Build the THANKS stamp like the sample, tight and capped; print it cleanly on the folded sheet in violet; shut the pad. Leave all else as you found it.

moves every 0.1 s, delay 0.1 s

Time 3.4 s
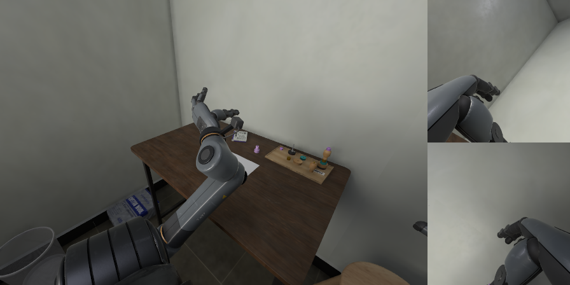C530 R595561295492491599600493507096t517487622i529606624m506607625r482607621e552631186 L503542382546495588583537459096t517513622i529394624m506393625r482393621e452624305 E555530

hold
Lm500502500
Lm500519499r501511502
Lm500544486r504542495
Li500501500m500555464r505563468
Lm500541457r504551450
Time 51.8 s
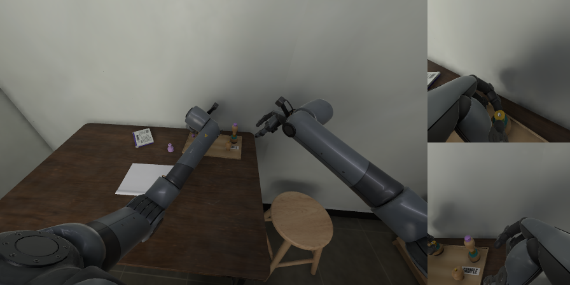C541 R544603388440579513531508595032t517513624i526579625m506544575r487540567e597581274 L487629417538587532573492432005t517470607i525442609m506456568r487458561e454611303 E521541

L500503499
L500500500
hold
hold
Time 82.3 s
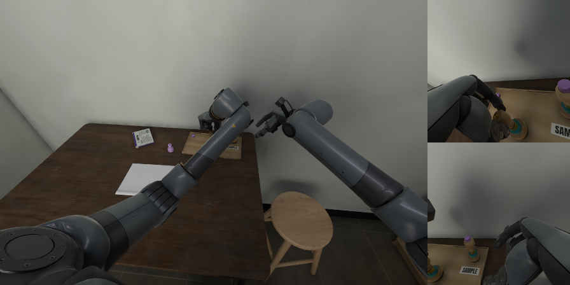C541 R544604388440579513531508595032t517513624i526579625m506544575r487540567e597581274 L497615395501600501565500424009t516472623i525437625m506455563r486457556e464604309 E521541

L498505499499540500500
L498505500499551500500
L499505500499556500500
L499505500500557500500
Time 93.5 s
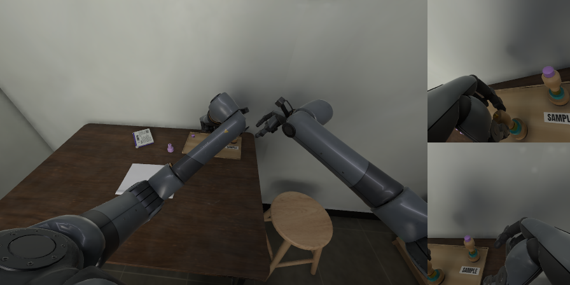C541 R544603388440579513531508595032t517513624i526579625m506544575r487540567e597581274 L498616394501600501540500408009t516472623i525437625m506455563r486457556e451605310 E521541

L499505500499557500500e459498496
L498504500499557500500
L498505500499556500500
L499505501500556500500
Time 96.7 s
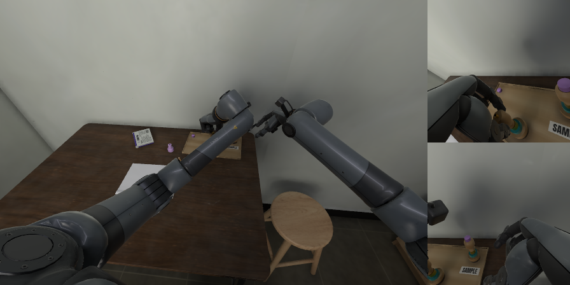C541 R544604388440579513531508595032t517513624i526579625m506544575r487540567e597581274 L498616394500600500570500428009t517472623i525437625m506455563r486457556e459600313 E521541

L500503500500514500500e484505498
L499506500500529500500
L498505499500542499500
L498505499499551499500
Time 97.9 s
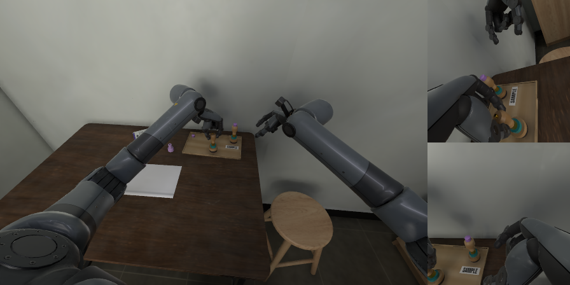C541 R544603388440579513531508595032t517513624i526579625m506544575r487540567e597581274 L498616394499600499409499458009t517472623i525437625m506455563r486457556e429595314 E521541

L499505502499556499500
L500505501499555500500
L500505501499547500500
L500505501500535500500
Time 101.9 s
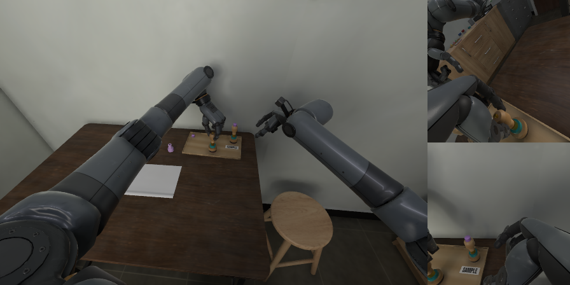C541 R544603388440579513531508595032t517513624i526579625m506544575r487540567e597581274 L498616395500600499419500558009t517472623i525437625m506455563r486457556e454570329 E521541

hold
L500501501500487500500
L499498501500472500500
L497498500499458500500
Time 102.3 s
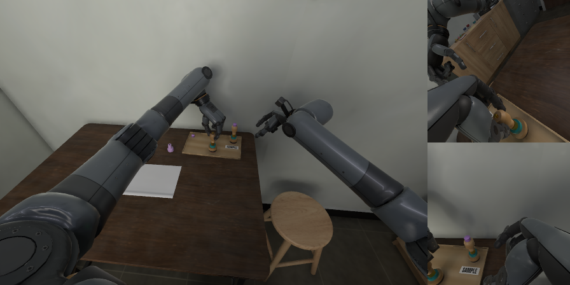C541 R544604388439579513531508595032t517513624i526579625m506544575r487540567e596581274 L498616395499600500412499547009t517472623i525437625m506455563r486457556e450572328 E521541

L498498498500449499500
L500498497500445499500
L500498498500445499500
L501499499500444500500e479525477
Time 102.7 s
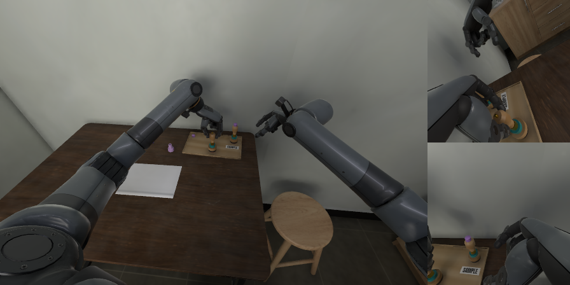C541 R544603388440579513531508595032t517513624i526579625m506544575r487540567e597581274 L497616394499600499403499475009t517472623i525437625m506455563r486457556e431587319 E521541

L501500498500445500500
L501500498500444499500
L501500499501444500500
L502500499500444500500
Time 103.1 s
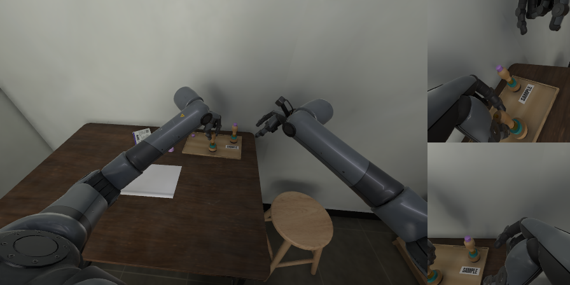C541 R544603388440579513531508595032t517513624i526579625m506544575r487540567e597581274 L497615394500600499452499412009t517472623i525437625m506455563r486457556e426596311 E521541

L502500500500444500500
L501501500500444501500
L501501500499445501500
L501500500499453501500
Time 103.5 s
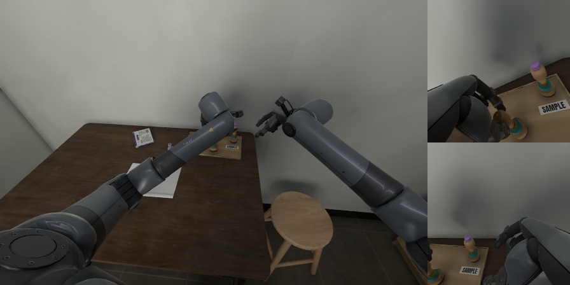C541 R544603388440579513531508595032t517513624i526579625m506544575r487540567e597581274 L498616394501600500532500405009t517472623i525437625m506455563r486457556e439600312 E521541

L501500499499466502500
L500503499500493502500
L500506499500520501500
L498506499499540500500
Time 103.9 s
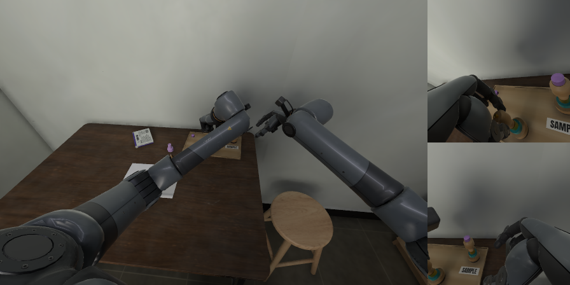C541 R544603388440579513531508595032t517513624i526579625m506544575r487540567e596581274 L498616394500600501559501419009t517472623i525437625m506455563r486457556e451599315 E521541

L498505499499551500500e453503491
L498505500499556501500e452498491
L498505500499557501500e459493493
L499505500499557500500
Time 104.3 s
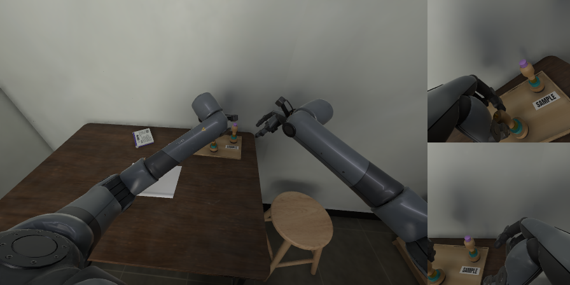C541 R544603388440579513531508595032t517513624i526579625m506544575r487540567e597581274 L498616394500600500490500401009t517472623i525437625m506455563r486457556e435600312 E521541

L498505500499557500500
L498505501499556500500
L499505501499556500500
L499505501499557499500
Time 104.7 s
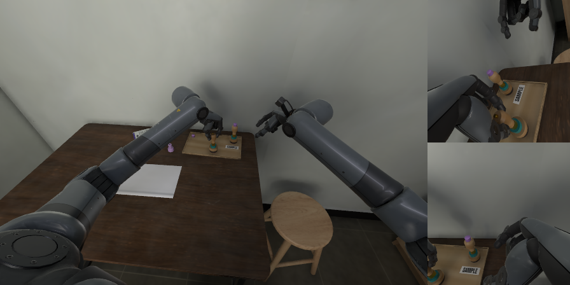C541 R544603388440579513531508595032t517513624i526579625m506544575r487540567e597581274 L498617394499600500420499440009t517472623i525437625m506455563r486457556e425593313 E521541

L499505501499556499500t506469488
L499505501499556500500
L500505501499555500500
L501505501499548500500
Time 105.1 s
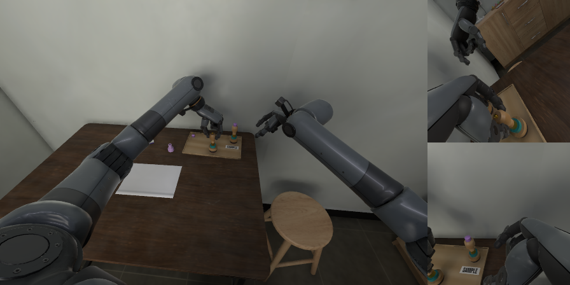C541 R544603388440579513531508595032t517513624i526579625m506544575r487540567e597581274 L498617395499600500402500517009t516472623i525437625m506455563r486457556e434582323 E521541

L501505501499535500500
L500501500500508500500
L499498500500481501500
L497498500500460500500
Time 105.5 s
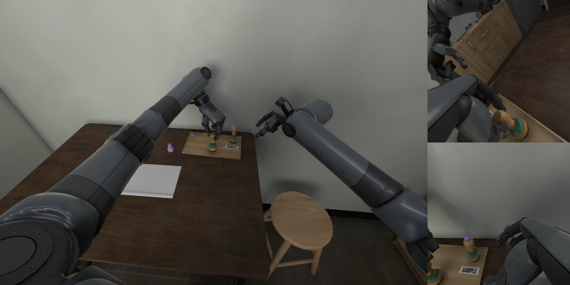C541 R544604388439579513531508595032t517513624i526579625m506544575r487540567e596581274 L497616395499600499412499547009t516472623i525437625m506455563r486457556e448572328 E521541

L498498499500449499500
L499498497500445499500
L501498497500445499500
L501499498500445499500
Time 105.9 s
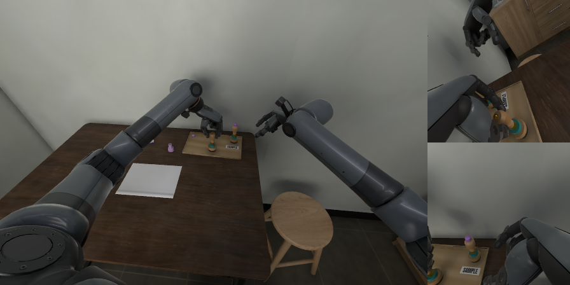C541 R544603388440579513531508595032t517513624i526579625m506544575r487540567e597581274 L497616394499600499403499475009t516472623i525437625m506455563r486457556e430585319 E521541

L501500499500445500500e490520483
L501500499500444500500
L502500499500444500500
L502500499500444500500
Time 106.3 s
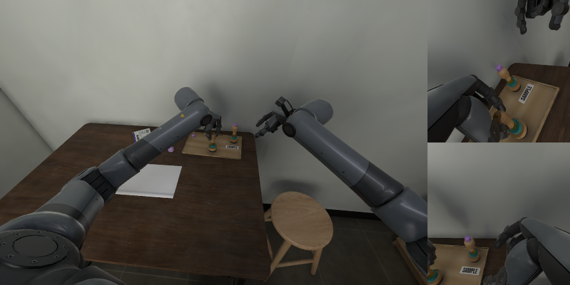C541 R544603388440579513531508595032t517513624i526579625m506544575r487540567e597581274 L497616394500600499452499412009t516472623i525437625m506455563r486457556e424593312 E521541

L501500500500444500500
L500500500500444501500
L501500500500445501500
L502500499500453501500
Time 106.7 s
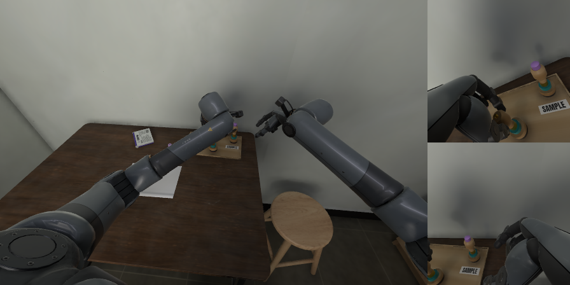C541 R544603388440579513531508595032t517513624i526579625m506544575r487540567e597581274 L498616394501600500532500405009t516472623i525437625m506455563r486457556e437598314 E521541

L501500499499463501500
L500500499499479501500
hold
hold
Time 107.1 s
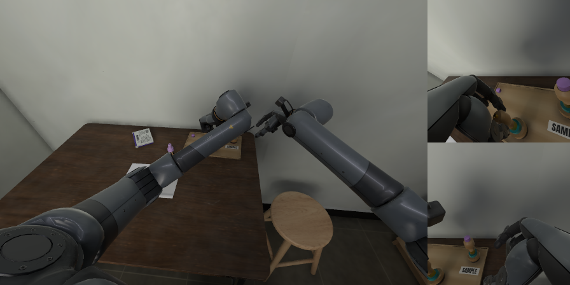C541 R544603388440579513531508595032t517513624i526579625m506544575r487540567e597581274 L498616394501600501570500428009t516472623i525437625m506455563r486457556e452597316 E521541

hold
hold
L500503500500514501500
L500506500500529500500e470505495
L498505500500542500500e457504492
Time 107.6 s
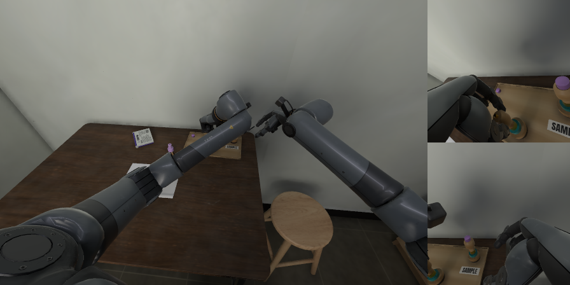C541 R544603388440579513531508595032t517513624i526579625m506544575r487540567e596581274 L498616394500600500564500423009t516472623i525437625m506455563r486457556e450597316 E521541

L497505500499551500500e452502490
L498505500499556500500e454498490
L499505499499556500500e460494492
L499505499499556500500e468489495
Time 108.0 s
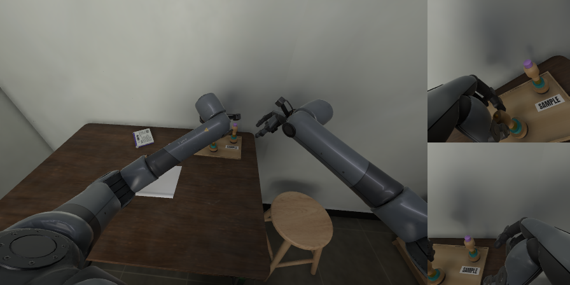C541 R544603388440579513531508595032t517513624i526579625m506544575r487540567e597581274 L498616394500600500499500400009t516472623i525437625m506455563r486457556e433597313 E521541

L499505500499556500500
L498505501499556499500
L498505501499556499500
L498505501499556500500
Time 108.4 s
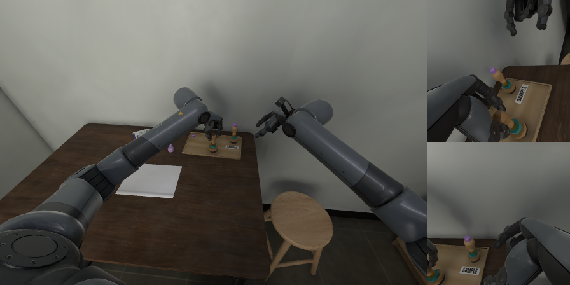C541 R544603388440579513531508595032t517513624i526579625m506544575r487540567e597581274 L498617394499600499426499433009t516472623i525437625m506455563r486457556e423591314 E521541

L499505501499556500500
L500505501499556499500
L500505501499555499500
L500505501500548500500
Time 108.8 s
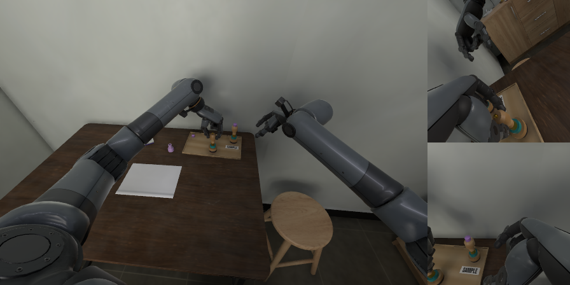C541 R544603388440579513531508595032t517513624i526579625m506544575r487540567e597581274 L498617395500600499400500508009t516472623i525437625m506455563r486457556e433581323 E521541

L500505501500534500500
L499502500499507501500
L499498500499480501500
L498498500500460501500
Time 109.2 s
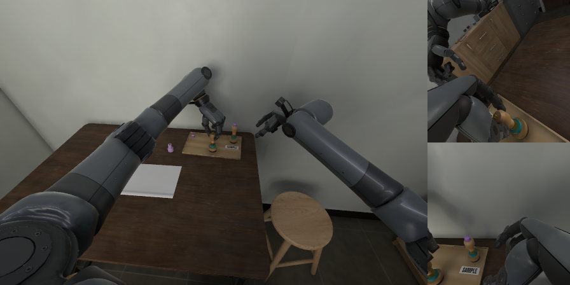C541 R544604388440579513531508595032t517513624i526579625m506544575r487540567e596581274 L498616395500600499414500551009t516472623i525437625m506455563r486457556e448571329 E521541

L498498499500449500500
L499498497500445500500
L500498497501444499500
L501499498501445499500
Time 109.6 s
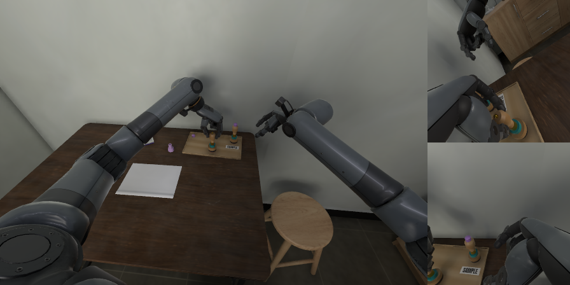C541 R544603388440579513531508595032t517513624i526579625m506544575r487540567e597581274 L497616394498600498401498485009t516472623i525437625m506455563r486457556e429583320 E521541

L501500498500445499500
L501500499500444499500t509469488
L501500499500444500500
L502500499500445500500
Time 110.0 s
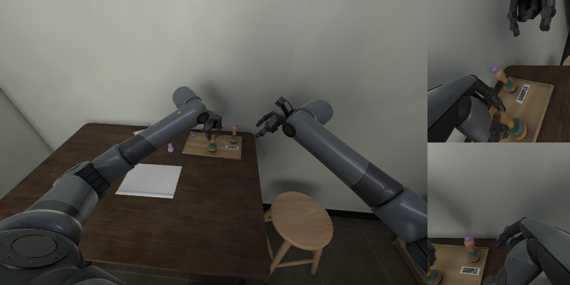C541 R544604388440579513531508595032t517513624i526579625m506544575r487540567e597581274 L497616394500600499444499417009t516472623i525437625m506455563r486457556e422590313 E521541

L502500500500444501500
L501501501500443501500
L500501500500445501500
L501500499500453501500
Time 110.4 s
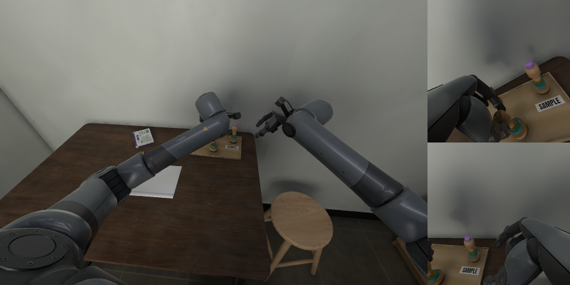C541 R544604388440579513531508595032t517513624i526579625m506544575r487540567e597581274 L498616394501600500522499403009t518472623i525437625m506455563r486457556e435595315 E521541

L501500499499466502500
L500504499499493502500
L499506500500520501500
L498505499500540500500
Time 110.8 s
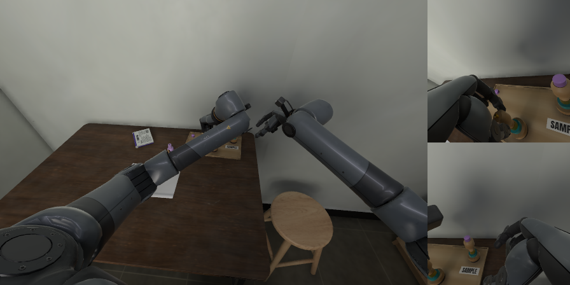C541 R544604388440579513531508595032t517513624i526579625m506544575r487540567e596581273 L498616394500600500563500422010t518472623i525437625m506455563r486457556e447595317 E521541

L497505499499551500500t505469488i498529486e452500490
L498505500499555501500e452494491
L499505500499556501500
L499505500499557500500
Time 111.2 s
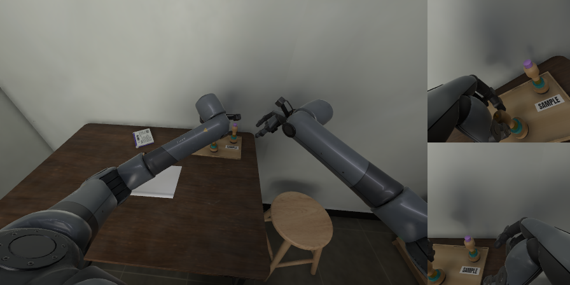C541 R544603388440579513531508595032t517513624i526579625m506544575r487540567e597581274 L498617394500600500500500400009t517472623i525437625m506455563r486457556e430595314 E521541

L498505500499557500500
L497505501499557500500
L498505502499556500500
L499505502499556499500
